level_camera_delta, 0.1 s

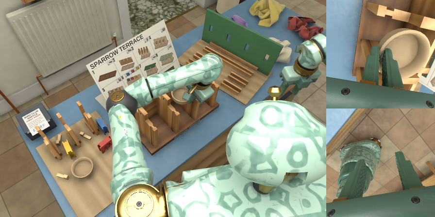R 457 741 564, 0 100 1, 99 0 13, 44. L 99 781 561, -20 97 13, -61 -23 76, 7. Base. Camera 1005, 0 83 55, 100 0 0

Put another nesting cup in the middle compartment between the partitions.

R500500500500500500500 L496517505500501500494 B500500500
